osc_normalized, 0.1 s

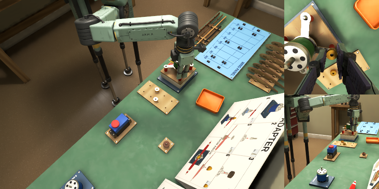R 720 28 964, 0 0 -100, 92 -38 0, 20. Camera 1095 -364 1648, -47 24 -85, 56 83 -8

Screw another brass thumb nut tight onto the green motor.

[0.000, 0.001, 0.006, 0.000, 0.000, 0.000, 0.76]
